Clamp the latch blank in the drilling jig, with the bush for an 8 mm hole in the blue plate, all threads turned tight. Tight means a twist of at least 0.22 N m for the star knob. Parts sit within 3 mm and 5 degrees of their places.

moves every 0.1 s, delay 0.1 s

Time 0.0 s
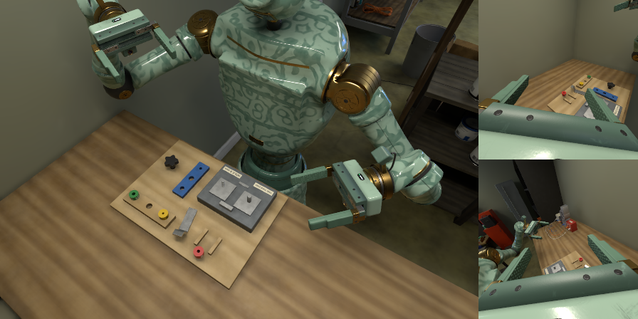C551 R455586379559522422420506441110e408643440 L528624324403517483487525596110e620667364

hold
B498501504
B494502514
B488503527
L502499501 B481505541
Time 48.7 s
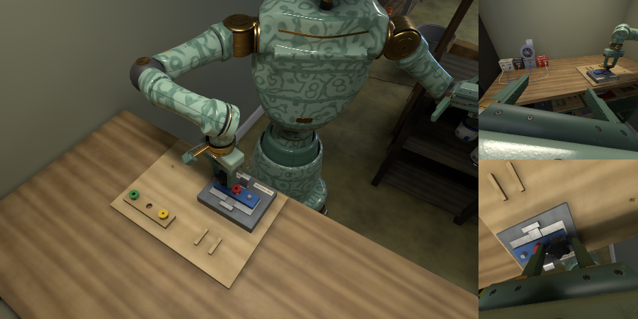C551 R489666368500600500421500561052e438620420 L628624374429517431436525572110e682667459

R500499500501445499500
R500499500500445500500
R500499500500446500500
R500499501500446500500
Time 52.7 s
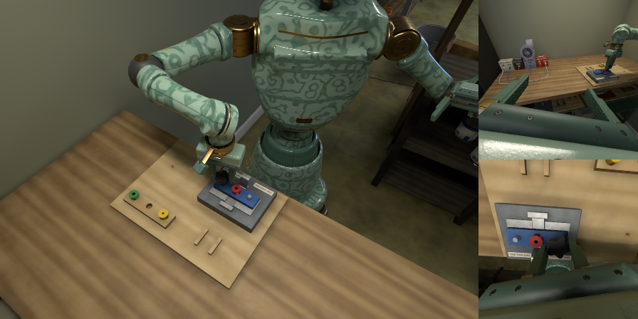C551 R489666369500600500407500538041e438619420 L628624374429517431436525572110e682667459

R500500499500556501500
R500500499500556501500
R499500499500557501500
R499500499500557501500
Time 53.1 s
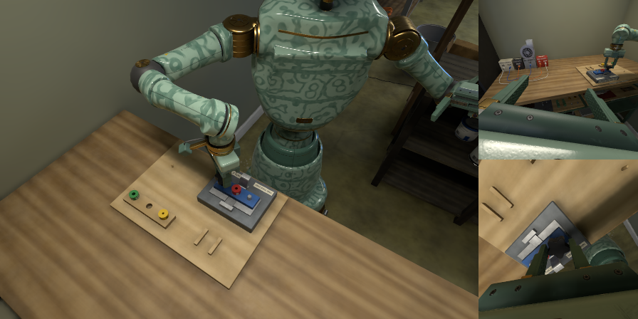C551 R490666368501600500465501594041e438623420 L628624374429517431436525572110e682667459

R499500499500557501500
R499500499500556501500
R499500500499556501500
R499500500499557501500
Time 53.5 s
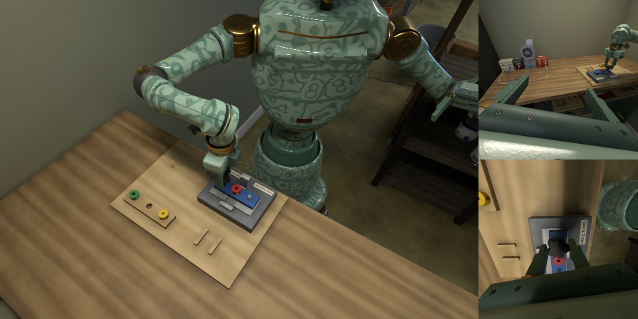C551 R490666368500600500547500589041e439628419 L628624374429517431436525572110e682667459

R499500500499557501500
R499499500499556501500
R499500500499544501500
R499499500499522501500
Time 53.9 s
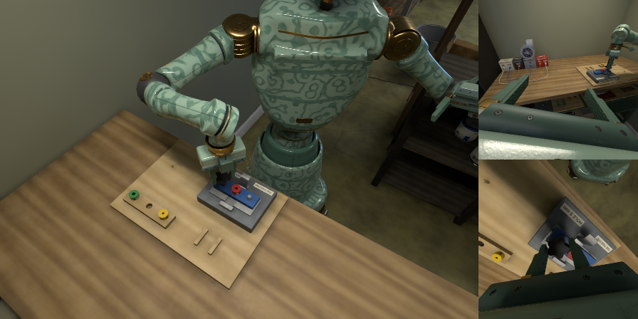C551 R489666368500600500597500525041e440632419 L628624374429517431436525572110e682667459

hold
hold
R499499501500500501511
hold
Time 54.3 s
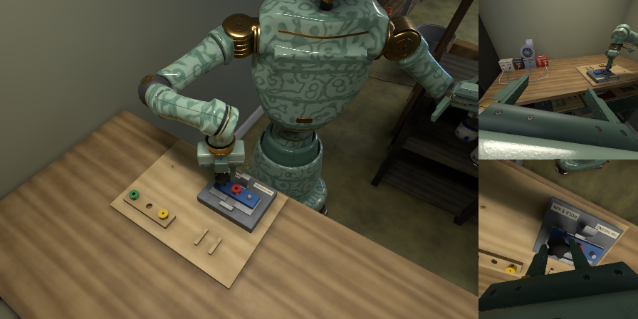C551 R489666368501600500600499505041e441634419 L628624374429517431436525572110e682667459

R500500501499496501500
R500500500499477501500
R500500500500457500500
R500499500501447500500
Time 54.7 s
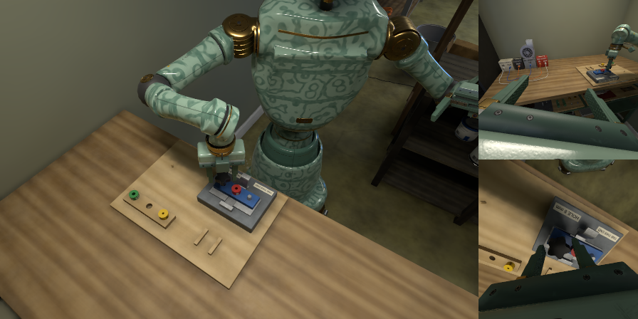C551 R489666368499600499598501519052e440633419 L628624374429517431436525572110e682667459

R500499500501446500500
R500499500501446500500
R500500501500445500500
R501500501500445500500
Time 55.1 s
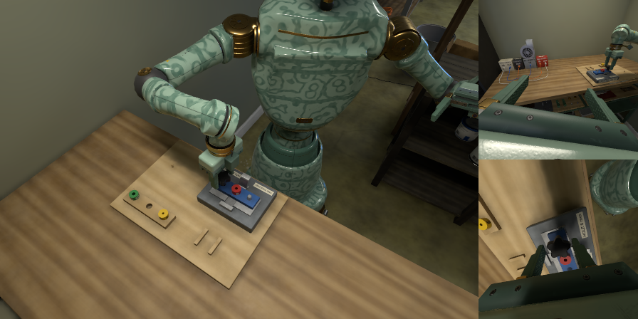C551 R489666368499600500556501583052e439628419 L628624374429517431436525572110e682667459

R501499501501446500500
R500499500501446500500
R500499500500446499500
R500499501500446499500
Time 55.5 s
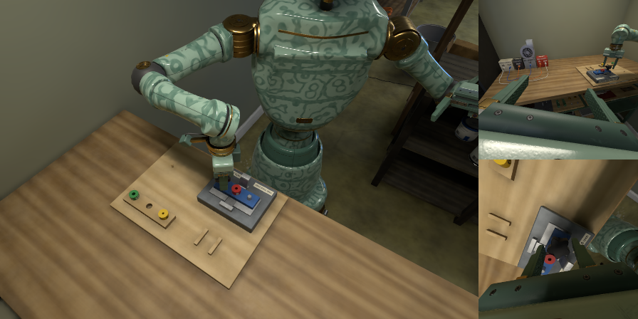C551 R489666368499600500478500598052e439623419 L628624374429517431436525572110e682667459

R500500501500446500500
R500500501500445500500
R500499500500445500500
R500499500500446500500
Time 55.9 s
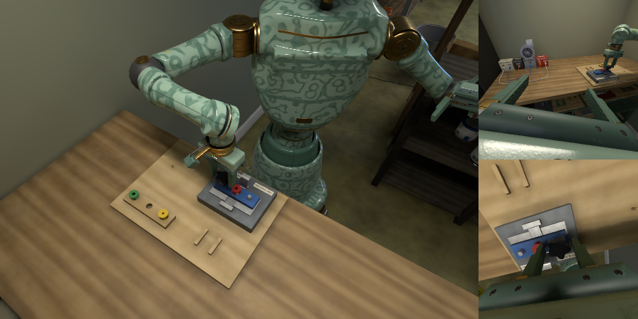C551 R489666368500600500414500552052e438620420 L628624374429517431436525572110e682667459

R500499501500446500500
R500500501500446500500
R499500501501446500500
R500499500501445500500
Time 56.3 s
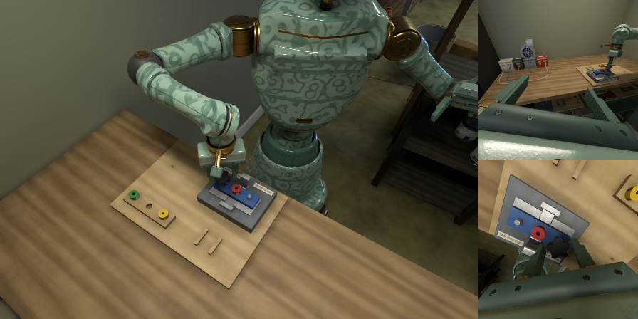C551 R489666368500600499403499474052e438616420 L628624374429517431436525572110e682667459

R500499500500445500500
R500499500500446500500
R499499501500446500500
R500500501500445500500
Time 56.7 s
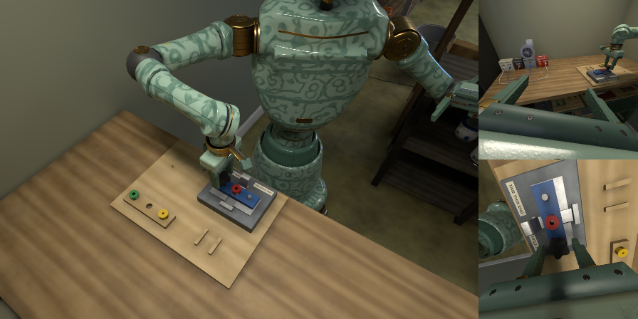C551 R489666368499600500452499412052e438613420 L628624374429517431436525572110e682667459

R500500500500445500500
R500499500501446500500
R500499500501446500500
R500500500500445500500
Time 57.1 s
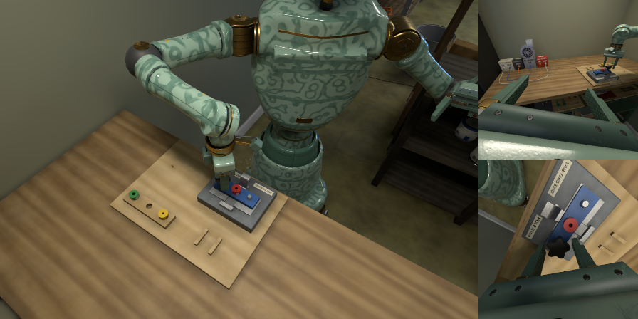C551 R489666368499600500530500405052e438610421 L628624374429517431436525572110e682667459

R500500501500449500500
R500499501500468500500
hold
hold
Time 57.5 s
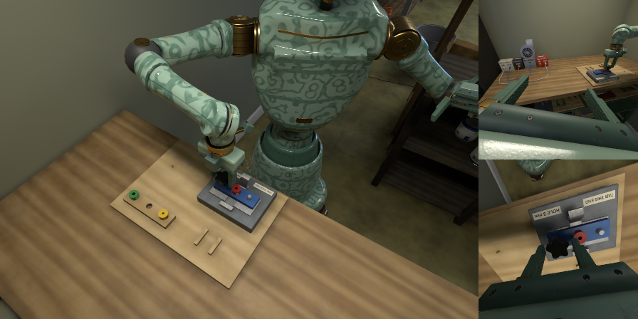C551 R489666368499600499583500445052e438608421 L628624374429517431436525572110e682667459

R500500500500500500479
hold
hold
hold
